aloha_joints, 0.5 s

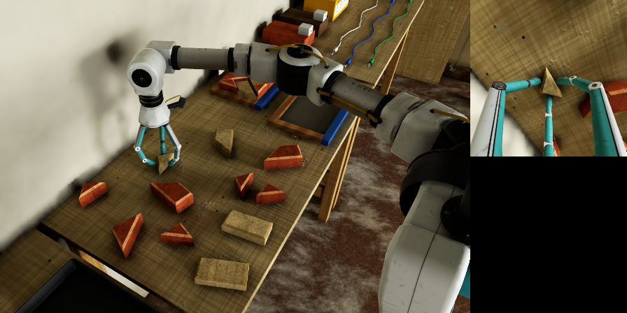R joints 100 16 -94 45 -87 88 81, 743 -80 24, 0 0 -100, -62 79 0, 41, tips 0 -27 200, 23 13 199, -23 13 199. Torso joints 233. Base. Camera 110 427 774, 43 -59 -69, -81 -59 0
[1.747, 0.286, -1.639, 0.792, -1.513, 1.538, 1.409, 0.23, 0.000, -0.027, 0.200, 0.023, 0.013, 0.199, -0.023, 0.013, 0.199, 0.233, 0.000, 0.000, 0.000]

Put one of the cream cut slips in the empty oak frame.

[1.747, 0.285, -1.639, 0.791, -1.513, 1.539, 1.409, 0.08, 0.000, -0.004, 0.195, 0.002, -0.001, 0.195, -0.002, 0.000, 0.196, 0.233, 0.000, 0.000, 0.000]
